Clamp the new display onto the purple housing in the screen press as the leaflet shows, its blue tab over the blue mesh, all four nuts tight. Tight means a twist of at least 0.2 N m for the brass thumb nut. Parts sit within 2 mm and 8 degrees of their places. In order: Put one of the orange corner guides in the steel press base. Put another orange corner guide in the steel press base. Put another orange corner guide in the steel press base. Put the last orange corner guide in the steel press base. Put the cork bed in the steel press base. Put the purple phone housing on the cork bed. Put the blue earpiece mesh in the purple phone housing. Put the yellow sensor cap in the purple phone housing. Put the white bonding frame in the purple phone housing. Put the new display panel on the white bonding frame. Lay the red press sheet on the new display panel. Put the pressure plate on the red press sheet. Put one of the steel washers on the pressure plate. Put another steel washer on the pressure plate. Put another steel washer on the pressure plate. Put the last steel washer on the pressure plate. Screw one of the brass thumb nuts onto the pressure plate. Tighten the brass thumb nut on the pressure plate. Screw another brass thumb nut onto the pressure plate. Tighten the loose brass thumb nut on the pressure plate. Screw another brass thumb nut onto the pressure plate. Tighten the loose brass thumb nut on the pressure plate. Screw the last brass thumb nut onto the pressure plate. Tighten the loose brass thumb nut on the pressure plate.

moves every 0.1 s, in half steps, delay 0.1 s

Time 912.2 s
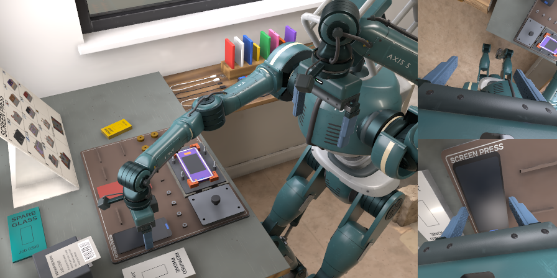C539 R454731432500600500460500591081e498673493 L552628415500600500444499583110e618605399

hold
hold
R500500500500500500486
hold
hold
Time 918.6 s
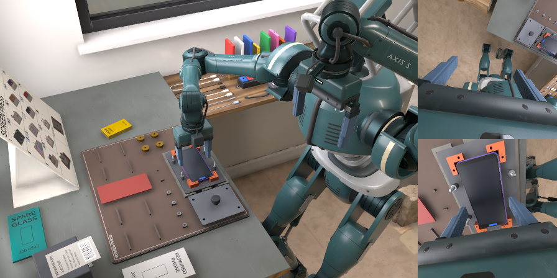C539 R487721496500600500592500540081e487676571 L553628415500600500444499583110e618605399

hold
hold
R482488493500516500503
R461478485500536500500
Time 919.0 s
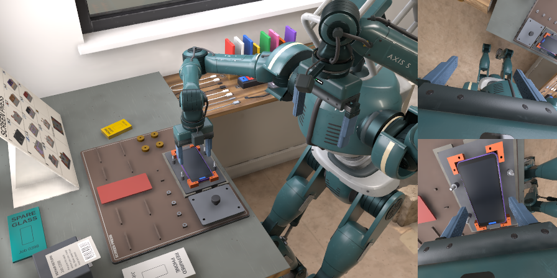C539 R485720496500600500593499536082e487676570 L553628415500600500444500583110e618605399

R430480473500558500500
R404490462500576500500
R391496457500584500500
R389498456500586500500
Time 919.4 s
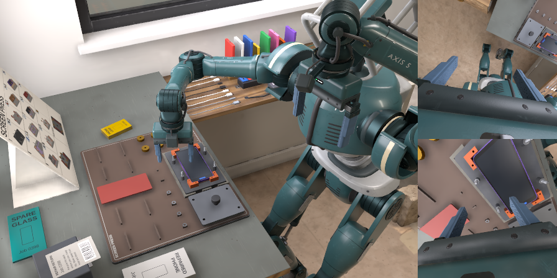C539 R466717488501600501599499484084e483675560 L552628415500600500444500583110e618605399

R389502456500584502500
R391504457500584502500
R397514459500582502500
R404524462500576504500
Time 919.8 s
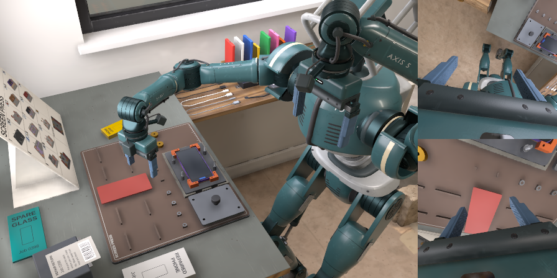C539 R443718479502600501570499428084e481674542 L552628415500600500444500583110e618605399

R428532471500562504500
R457536483500546504500
R480530495500526504500
hold
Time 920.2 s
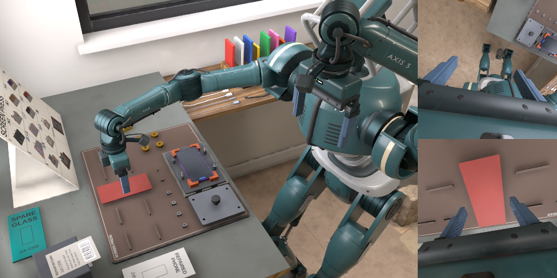C539 R432725475500600501540500409084e482675531 L552628415500600500444500583110e618605399

hold
R500500500500500500500
R500500500
hold
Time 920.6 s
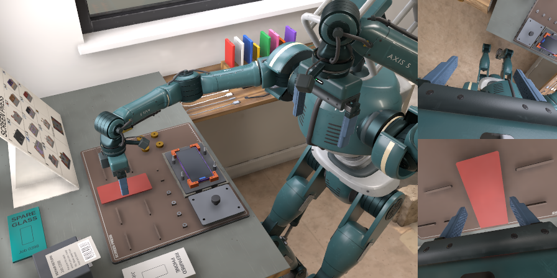C539 R432725475500600501540501408084e482675531 L552628415500600500444499583110e618605399

R500508498
R500520498
R500528498
R500528500
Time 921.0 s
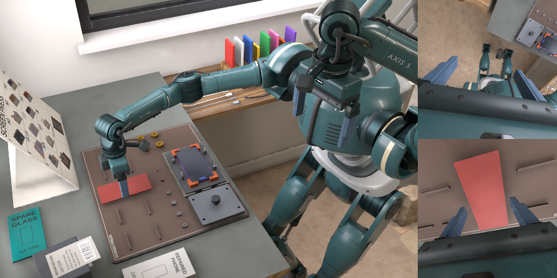C539 R432729475500600501540501408084e482677531 L552628415500600500444499583110e618605399

R500520500
hold
hold
R500500500500498500486
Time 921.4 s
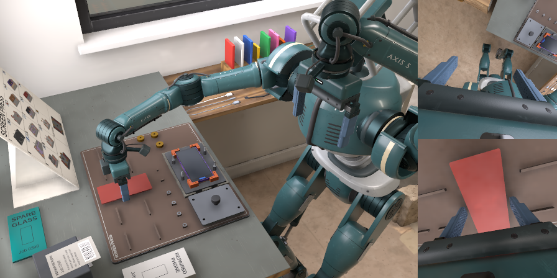C539 R432731475500600501540501408084e482678531 L552628415500600500444499583110e618605399

hold
hold
hold
hold
R502484500500494500500
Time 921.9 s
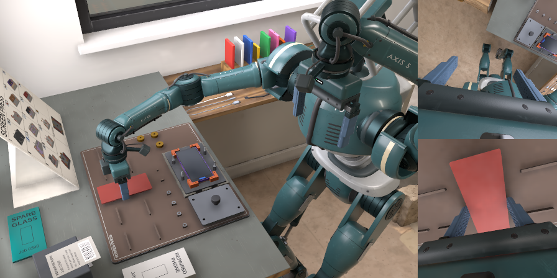C539 R432731475500600501541501409073e482678531 L552628415500600500444499583110e618605399

R506460502500482500500
R531440512500458500500
R565432524500432500500
R590442536500420500500
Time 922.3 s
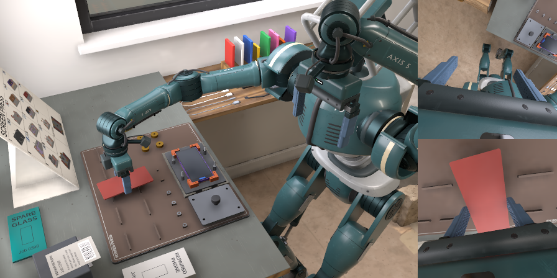C539 R437722476500600501561501420073e481674539 L552628415500600500444499583110e618605399

R603460543500416498500
R611480544502414498500
R615490544500414498500
R615496546500414496500
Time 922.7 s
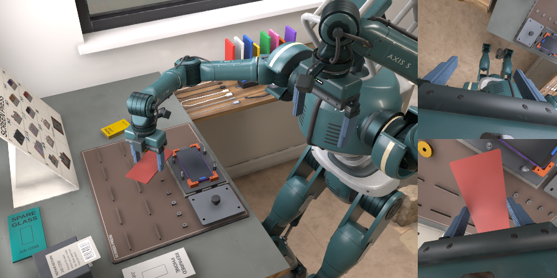C539 R460714485499600500596501472073e483674558 L552628415500600500444499583110e618605399

R615500546502416496500
R602516539502426498500
R580538531500440498500
R549550519500462498500
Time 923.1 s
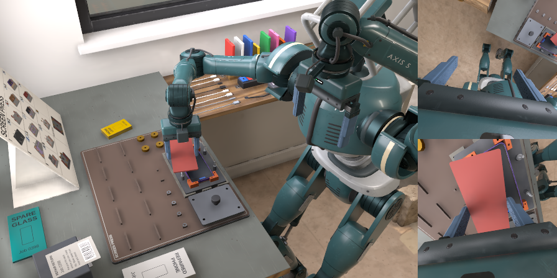C539 R482716494500600500595500530073e486676569 L553628415500600500444499583110e618605399

R520552507e507510515
R504534500
R500512500
R500502500
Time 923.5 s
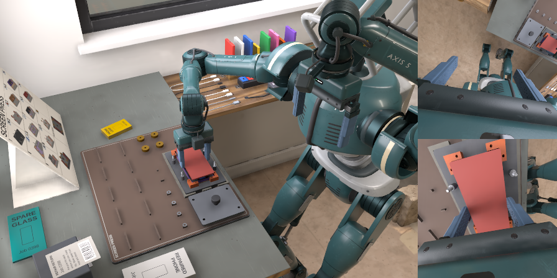C539 R487725496500600500592499540073e487678571 L552628415500600500444499583110e618605399

hold
hold
R500502500
R500508502
R498510502500498500500
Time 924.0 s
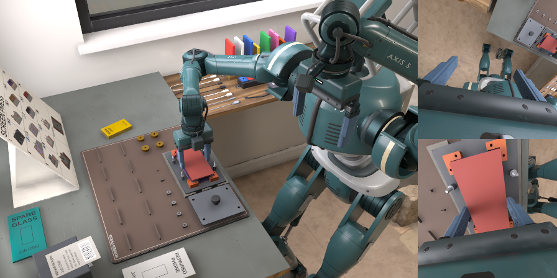C539 R487725496501600500592499540073e487678571 L552628415500600500444499583110e618605399

R500510500
R500506500
hold
hold
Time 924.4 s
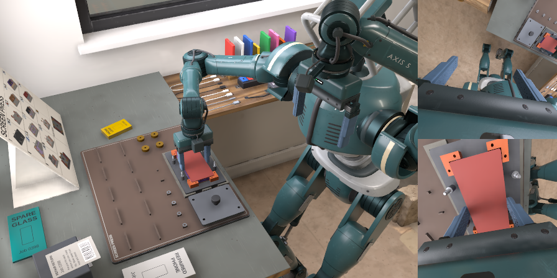C539 R487727496501600500591499541073e487678572 L552628415500600500444499583110e618605399

R500500498500500500512
hold
R500500500
hold
hold
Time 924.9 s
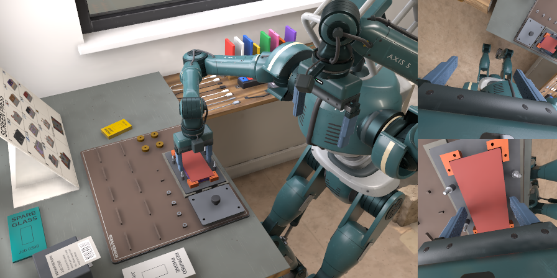C539 R487727496501600500591499541085e487678571 L552628415500600500444499583110e618605399

R500490500
R500474500
R500476500
R500490500
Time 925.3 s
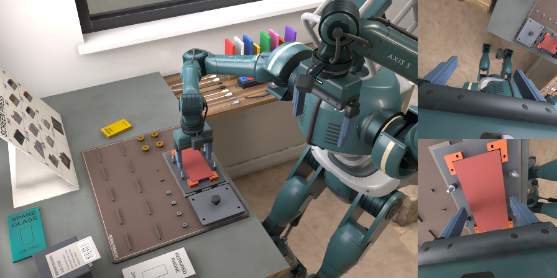C539 R487723496501600500591499541085e487677571 L552628415500600500444499583110e618605399

R500498500
hold
R500500500500500500460
R503490492500500500460
R509474481500500500460
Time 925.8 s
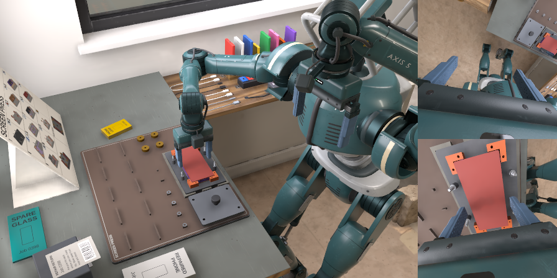C539 R487723496501600500591499541078e487677570 L552628415500600500444500583110e618605399

R521470453500502500466
R533476422
R538486404
R541496398
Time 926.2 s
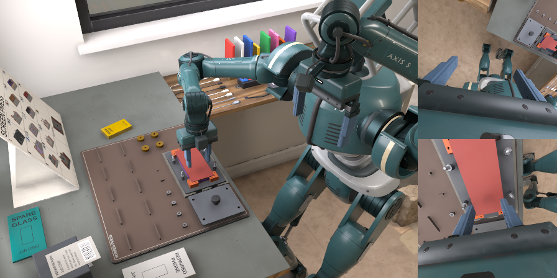C539 R492717484501600500592499540042e482677554 L552628415500600500444500583110e618605399

R541502400e491486393
R541506400e497474402
R531512422
R519520451
